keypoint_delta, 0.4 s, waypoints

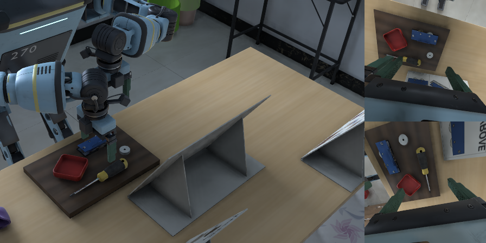R -158 950 1045, 1 100 5, 70 3 -71, 110. L -139 899 1182, 0 100 0, 71 0 70, 110. Base. Camera 1895, 5 63 78, 100 -8 0

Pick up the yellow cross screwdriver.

R516503513494503488494498488 L500501500 B500500500
